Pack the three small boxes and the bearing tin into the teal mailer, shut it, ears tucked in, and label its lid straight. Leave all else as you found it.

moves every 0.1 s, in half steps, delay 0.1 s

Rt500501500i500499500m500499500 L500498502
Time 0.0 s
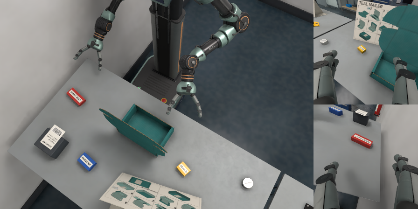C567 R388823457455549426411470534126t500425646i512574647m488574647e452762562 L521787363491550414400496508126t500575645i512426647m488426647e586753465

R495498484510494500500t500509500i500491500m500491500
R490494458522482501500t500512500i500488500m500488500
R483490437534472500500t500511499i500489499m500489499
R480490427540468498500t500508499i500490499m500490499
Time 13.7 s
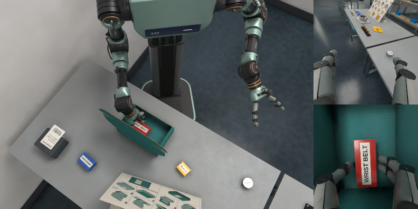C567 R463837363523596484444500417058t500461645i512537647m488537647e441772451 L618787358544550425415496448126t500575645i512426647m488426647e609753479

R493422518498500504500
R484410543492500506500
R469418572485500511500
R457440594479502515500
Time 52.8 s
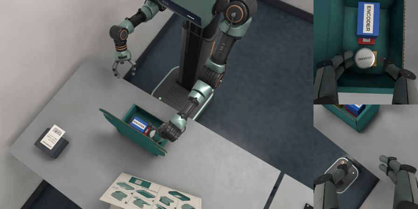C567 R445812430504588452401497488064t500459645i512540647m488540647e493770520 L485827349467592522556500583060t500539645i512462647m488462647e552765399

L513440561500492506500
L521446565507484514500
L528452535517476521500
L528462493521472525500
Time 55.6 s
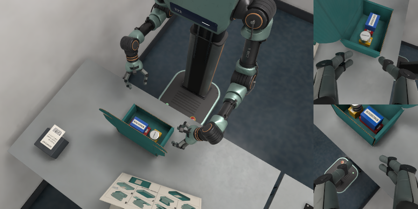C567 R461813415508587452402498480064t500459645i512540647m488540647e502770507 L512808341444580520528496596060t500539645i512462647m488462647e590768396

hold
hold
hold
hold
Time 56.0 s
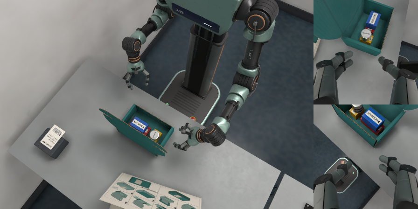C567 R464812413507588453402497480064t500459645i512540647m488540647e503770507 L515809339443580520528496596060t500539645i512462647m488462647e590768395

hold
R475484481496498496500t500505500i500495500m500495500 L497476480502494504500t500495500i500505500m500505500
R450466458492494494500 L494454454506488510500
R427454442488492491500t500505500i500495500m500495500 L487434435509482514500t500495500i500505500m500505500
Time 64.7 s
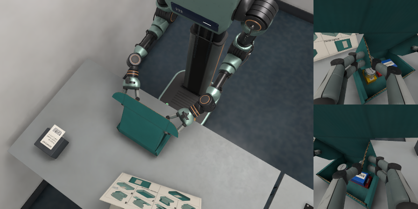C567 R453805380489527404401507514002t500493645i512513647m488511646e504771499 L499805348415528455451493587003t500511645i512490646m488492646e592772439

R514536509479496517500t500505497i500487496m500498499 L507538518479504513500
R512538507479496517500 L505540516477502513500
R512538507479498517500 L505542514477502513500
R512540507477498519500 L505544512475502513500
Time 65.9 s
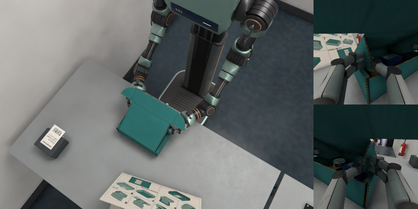C567 R457820385486492401402487515003t500492645i512514648m488511646e497773494 L503820354413493451451513586003t500511645i512489646m488492646e589773432

Rt500498500i500502500m500502500 Lt500502500i500498500m500498500
Rt500497500i500503500m500503500 Lt500503500i500497500m500497500
R502498498500500502500t500496500i500504500m500504500 L500502500500500500500t500504500i500497500m500496500
Rt500489500i500507499m500509500 L500500498t500509500i500492500m500490500
Rt500482500i500515498m500520500 Lt500516500i500482500m500480500
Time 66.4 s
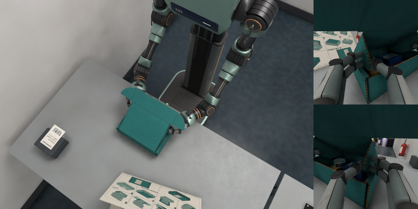C567 R458820385486492401402487515010t500489645i512518648m488514646e497773494 L503820354413493451451513586010t500514645i512485646m488488646e589773432

Rt500481500i500519497m500525499 Lt500517500i500478499m500475499
Ri500513499m500517500 Li500488500m500486500
Rt500493500i500503500m500503500 Li500496500m500496500
R500498502m500496501 Li500501500
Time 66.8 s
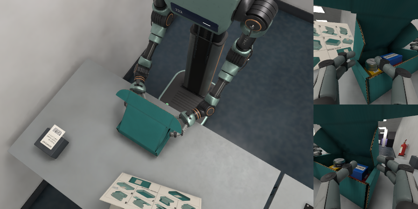C567 R458820385486492401402486515049t500470645i512535646m488537646e497773494 L503820354413493451451513586048t500531645i512466646m488466646e589773432

Ri500497500
R499498512i500498500 L512498503i500501500
R495498528 L530496507
R490494551500498498500 L559490509502500500500
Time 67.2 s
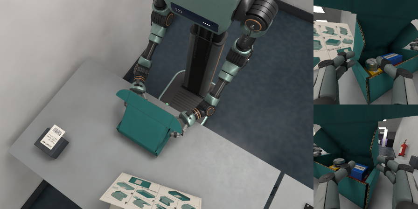C567 R457820385486492401402486515049t500467645i512533646m488533647e497773494 L503820354413493451451513586049t500533645i512467646m488468646e589773432

R484486573502498496500 L583478510506500502500
R472468579507494488500 L590454502516502501500
R461442570513486475500 L580424488530504503500
R457422552518482467500 L561406477538506502500
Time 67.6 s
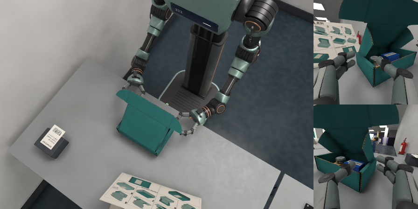C567 R454817398488496401401490512049t500467645i512533646m488533647e496771507 L518816355413496452451508587049t500533645i512468646m488468646e603771437

R458420534520482465500 L545402470542506502500
R461424520520484465500 L530408466542508502500
R462430510518484465500 L516420465540508502500
R462430504520486463500 L506432466538508502500
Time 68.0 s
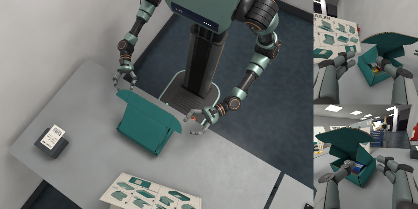C567 R445802406502511401401512500049t500467645i512533646m488533647e484765525 L528797350410509457456483588049t500533645i512468646m488468646e624764434

R464434492520486465500 L494442466536508500500
R465440480520488467500 L484448469534510496500
R467446472520488467500 L476452467534512496500
R470444455522490465500 L464452464538516492500
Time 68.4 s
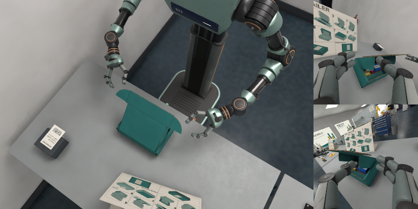C567 R438789405515523404407535493049t500467645i512533646m488533647e465758529 L527785343408519467462462584049t500533645i512468646m488468646e634759420

R475444441526490465500 L450454460542518490500
R484442421530492462500 L436456457545522486500
R493444406534492460500 L424460460547524484500
R516456413526494469500 L423468484539520486500
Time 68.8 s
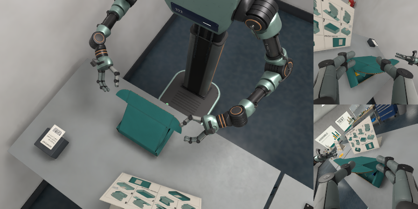C567 R433778393529534411419558495049t500467645i512533646m488533647e453760515 L518777336406532486469442575049t500533645i512468646m488468646e625761403

R539474438515496483500 L431480513524512491500
R541488472506498494500 L455488528512506495500
R526490495502500498500
hold
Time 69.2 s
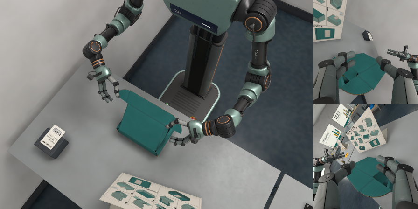C567 R439773378538540417429570501049t500467645i512533646m488533647e456766495 L503773335408540503471430565049t500533645i512468646m488468646e605767396

R502498502
hold
L498500498
hold
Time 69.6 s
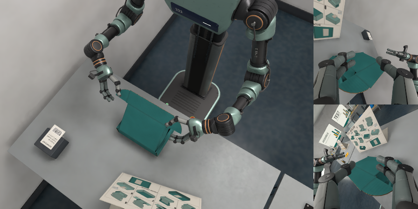C567 R439772379538541417429570502049t500467645i512533646m488533647e457766494 L504772336408540503471430565049t500533645i512468646m488468646e604767396

R500498502
hold
hold
hold
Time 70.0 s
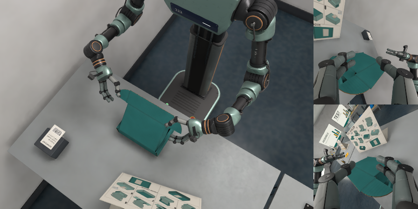C567 R439772379538540417429570502049t500467645i512533646m488533647e457766494 L503772336408540503471430565049t500533645i512468646m488468646e604767396

R515514519 L515514521
R530528541 L530528541500502500500
R541538558 L541538556
R541538560498498502500 L543538558498502500500
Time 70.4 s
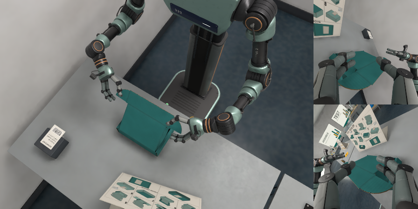C567 R442776382538541417429570502049t500467645i512533646m488533647e459767499 L506776339409540503471430565049t500533645i512468646m488468646e608767399

R537544556494498502500 L539546556494500502500
R532552548490500504500 L534550548492500506500
R530560547490500506500 L532558544490500506500
R528560543488500507500 L530560541488500507500
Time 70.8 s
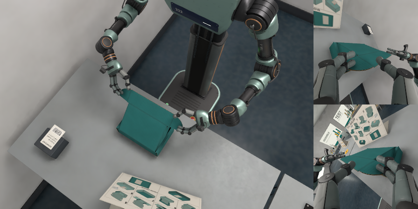C567 R449785393537538416427569499049t500467645i512533646m488532647e465766513 L514785351408539502473431567049t500533645i512468646m488468646e619766410

R528564541488500509500 L528566541488500509500
R526566537486500509500 L526568537488500509500
R522568531486500509500 L522570531486500509500
R517572527486500509500m500499499 L519572527486500509500
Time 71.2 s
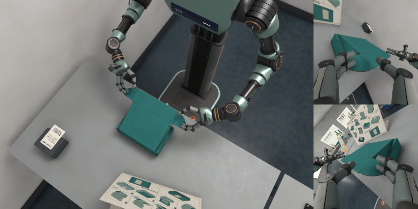C567 R454798401535533412424564493049t500467645i512533646m488533647e473765520 L519798358406534499477436573048t500533645i512468646m488468646e623765420

R515576521488500509500 L515576521486500509500m500500501
R513574515488500509500 L511574517488500509500
R508564508490500506500 L505564512490500506500
R506554502m500501500 L500554508
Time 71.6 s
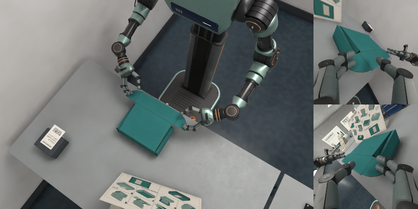C567 R457813406533527410420559488048t500467645i512533646m488531646e480767519 L522813363404527496480441579048t500533645i512468646m488468647e619767426

R508544496498498502500 L494544504m500499500
R512538491m500501501 L488540507498500500500
R517532487 L483534511
R523526483500500500500 L477526515
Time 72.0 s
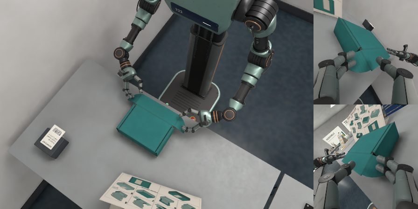C567 R459823405533525409419557486048t500467645i512533646m488532646e481769513 L521823364403525496481443580048t500533645i512468646m488469647e613769426

R523516481498500502500 L475514515498500502500m500498500
R521506483494500504500 L477506513494500502500
R513500489m500502500 L484500509
hold
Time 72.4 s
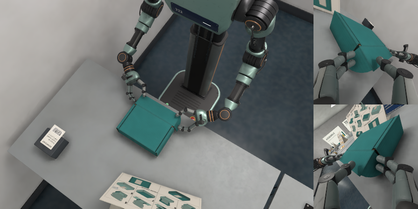C567 R463827402533524409418555485049t500467645i512533646m488532647e485771509 L516827367403524495482445581049t500533645i512468646m488467647e607771428

hold
hold
Rm500499500 Lm500501499
hold
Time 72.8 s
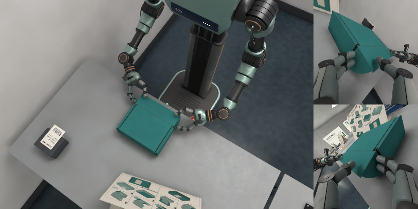C567 R464827401533523409418555484049t500467645i512533646m488534647e485771508 L516827367403524495482446582049t500533645i512468646m488466647e607771428

hold
R502498502m500498500 Lm500502500
hold
hold
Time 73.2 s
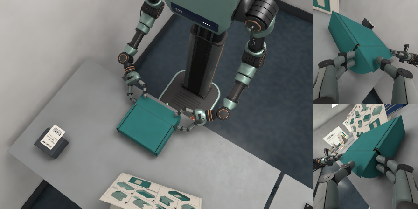C567 R464827401533523409418555484049t500467645i512533646m488534647e485771508 L515827367403524495482446582049t500533645i512468646m488467646e607771428

Rm500497500
R500500502 L498500502
R498508502 L496508504500500502500m500501501
R498514502 L496516506m500501501
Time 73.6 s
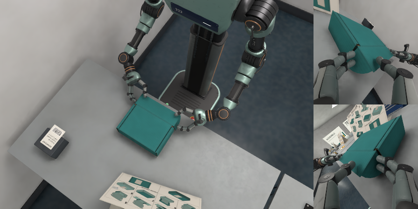C567 R464827401533523409418555484049t500467645i512533646m488533647e485771508 L515827367403524495482446582049t500533645i512468646m488468646e607771428

R498516500 L498516506
R500512500 L498512502
R500508500 L500508502
R502506502 L500506502
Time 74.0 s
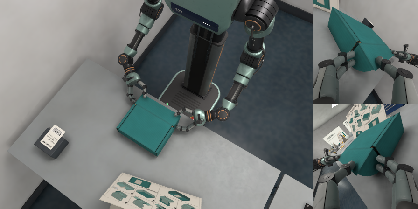C567 R463830401533523409418555484048t500467645i512533646m488532647e484771506 L515830367403523495482445582049t500533645i512468646m488467647e605771427

R506502500 L496504504
R508500498 L492502506
R510500496 L492500508
R510500496 L492500508m500502499
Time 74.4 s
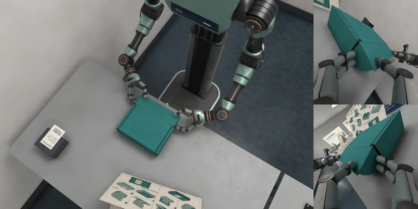C567 R464831401533523409418555484049t500467645i512533646m488532647e485771506 L514831368403523495482445582049t500533645i512468646m488467647e604772427

hold
R506500496
R500500498 L500502500m500505500
R496500502 L504500498t500497500i500502500m500503500
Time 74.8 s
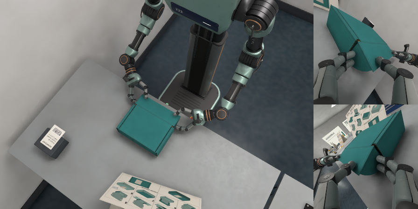C567 R465831401532524408417554485050t500467645i512533646m488534646e486771506 L514831368403524494482446582050t500533645i512468646m488465646e604771428

R492498504m500496500 L508500496t500494499i500504499m500504499
R492498504 L508500496t500493499m500503500
R496500504m500497500 L506502498t500493499i500503500
R500502502m500501500 Lt500493499i500503500m500503500
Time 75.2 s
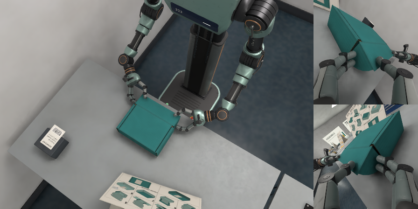C567 R463831401533523409418555484049t500466646i512533646m488531647e484771506 L515831368403523495482445582047t500533645i512471646m488468646e604771427

R504502498 L500504502t500495499i500501500m500502500
R508500496 L496504504t500496499i500499500m500501499
R512500493t500501500 L492504506t500498500
R512500493 L490502508i500498501m500499500
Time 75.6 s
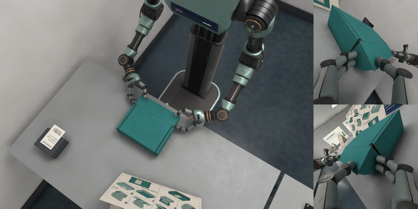C567 R464831401533523409418555484049t500466646i512533646m488532647e484772505 L514831368403523495482445582045t500532645i512472646m488468646e604772427

Lt500499500
hold
R500500498 L498504498i500499500
R494500502m500496501 L504502496
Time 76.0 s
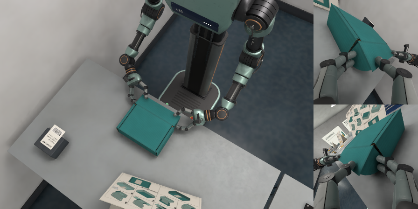C567 R465831401532524408417554485050t500467646i512533646m488535646e485772505 L514831369403524494482446582046t500531645i512470647m488465646e604772427

R490500504m500495500 L508502494
R488500507m500496500 L512502493t500499500
R492500506m500499500 Lt500501500i500498500m500501501
R496500506m500501500 L508502496
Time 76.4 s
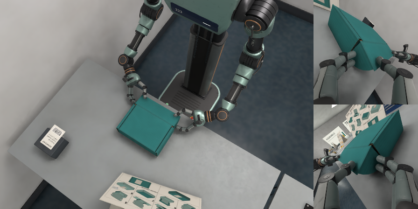C567 R463832402533523409418555484048t500466646i512533646m488531647e484771506 L515831367403523495482445582049t500534646i512469647m488467646e604771426

R498502504 L506504498t500499499m500501500
R496504504 L508504498
R494504504 L508504498t500496500
R492504506 L508504496t500496500
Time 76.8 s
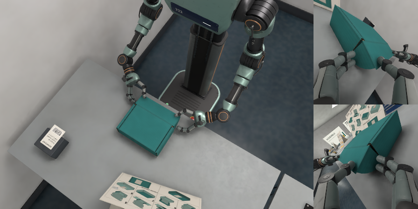C567 R462832402533523409418555484050t500465646i512533646m488532647e483771505 L516832367403523495482445582052t500536645i512468647m488468647e605771425

L506504496t500495500
Rt500503499 Lt500494499
hold
Rt500503499 Lt500493499
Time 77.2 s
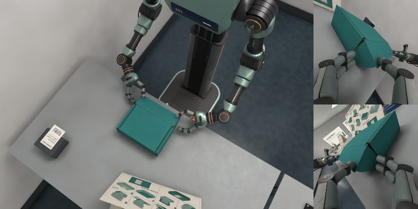C567 R461833403533523409418555484050t500465646i512533646m488532647e482771505 L517833366403523495482445582052t500537646i512468647m488468646e605771425

Rt500503499 Lt500493499
R500500500500498502500 L502500500498500498500t500492499
R498500498501492514500t500503500 L502500498490506494500
R496498496501484526500 L500500494480512491500t500492499
R496494494502480532500t500503500 L498498490473516487500
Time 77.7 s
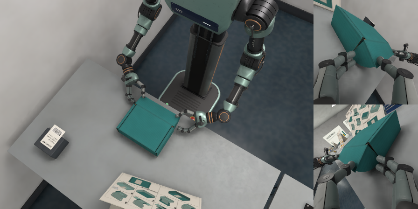C567 R461833403534524409417552483049t500466645i512533646m488532647e482771505 L517833366403524496483447583050t500534646i512468647m488468646e605771425

R496494494502480534500 L498498490471518487500
R498488494502480534500 L498500490471518487500
R500484496502480534500 L496504492475516487500
R500480498500480534500t500501500 L498504494484510491500t500494498
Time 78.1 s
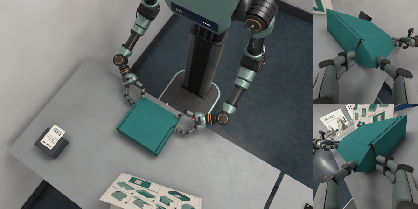C567 R460832402540534415410532471047t500468645i512533646m488532647e480771505 L516832365405532502490464593048t500533646i512468647m488468646e605771422

R500480498500480534500t500498500
R500480498502480534500
R502478496502480534500
R504478494502480534500
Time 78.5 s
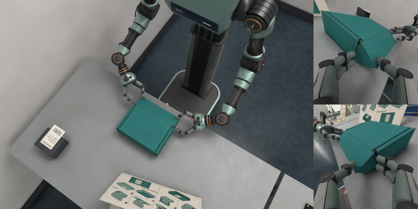C567 R460828401542544421410510458048t500467645i512533646m488532647e479771506 L516833364407536504493471595048t500532645i512468647m488468646e604771421

R506478490502480534500 Lt500496500
R507478486502480534500
R507476484502480532500
R507476482502480532500
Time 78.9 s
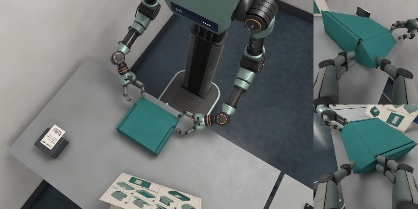C567 R461824400541555427417489446048t500467645i512533646m488532647e481771505 L516833364407536504493471595048t500533645i512468647m488468646e604771421

R507478480502480532500
R510486465504478532500
R512494451507480528500
R511502447513484517500 Lt500496500
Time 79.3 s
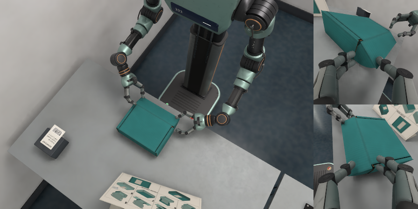C567 R462821395537565434430473434048t500467645i512533646m488532647e484772499 L516833364407536504493471595048t500533645i512468647m488468646e604771421

R510506453518486507500
R503510472526492495500
R497512486527496487500
R498514498519500489500 Lt500496499
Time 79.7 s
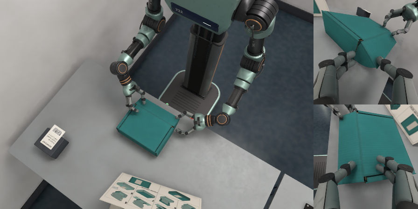C567 R464822386539574446439477424048t500467645i512533646m488532647e486773484 L516833364407535504493471595049t500533646i512468647m488468646e604771421

R500518504508500496500
R502520506m500502501
Rm500502502
Rm500502502
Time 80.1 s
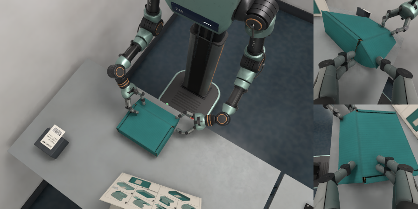C567 R464822385542576450438484423048t500467645i512533646m488531645e483772480 L516833365407535504493471595048t500532645i512468647m488468646e604771421

hold
R500520506504502498500m500502503
R500526506496502504500m500503503
R500534504488500509500 L500500500t500498499
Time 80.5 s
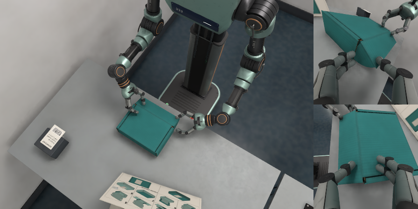C567 R464822385541576449438482424048t500467645i512533646m488531645e484772480 L516833364407535504493471595048t500533645i512468647m488468646e604771421

R500538504483500511500m500504503 L504486504t500498500
R500542504483500511500m500505503 L510470507
R498546502481500515500t500499501m500505503 L512460509t500501500
R498548502477500519500m500505503 L512460509500502500500t500502500
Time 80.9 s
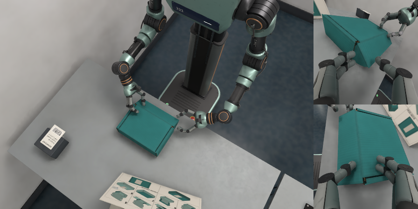C567 R464824386534570438440465428046t500469644i512533646m488531646e487773486 L518829366407536503492472596046t500531645i512468647m488468646e607771423

R498548500475500519500t500497502m500504503 L512460507
R496546496475500519500t500496502 L508466506t500502500
R498540494473500517500t500499501m500497500 L504478502
R500534500473500519500t500503500i500497500m500489498
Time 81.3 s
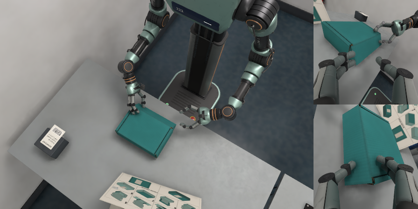C567 R464828385525561425447444436055t500467645i512533646m488546649e491773492 L521821368407536504493472596048t500533645i512468647m488468646e614769427

R500530502473502517500t500505500i500496500m500485498 L498498500
R498524500475502517500t500505499m500484498
R496522498479502515500
R494520496483502515500
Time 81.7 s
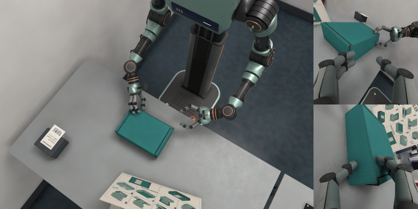C567 R464831385519548414455427449050t500471644i512531646m488546647e493773496 L521821369407536504493472596049t500533645i512468647m488468646e615768427

R494520496483502513500
R494520496483502513500
hold
R494514498496502504500
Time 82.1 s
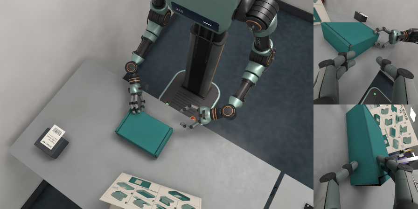C567 R464832384515538409461418459048t500473644i512533646m488545647e493773495 L521820369407536504493472596049t500533645i512468647m488468646e615768427

hold
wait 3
L496502498
L494502496
L494502494
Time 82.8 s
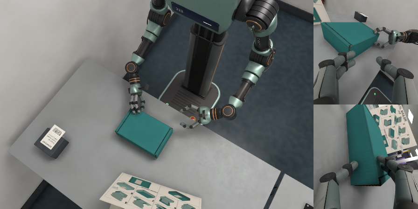C567 R463832384515537408462417460048t500473644i512533646m488544647e493773495 L521821369407536504493472596049t500533645i512468647m488468646e615768427

L496502496
hold
hold
R494496496516500491500
